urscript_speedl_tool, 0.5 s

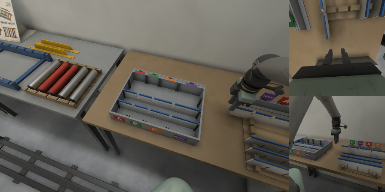R 389 521 339, 0 100 0, -32 0 -95, 28. Base. Camera 635, 0 80 60, 100 0 0

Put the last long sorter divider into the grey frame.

speedl(in_tool([0.243, -0.032, 0.002, 0.00, 0.00, 0.00]), a=5)
rq_move(189)
set_base([0.000, 0.000, 0.000])
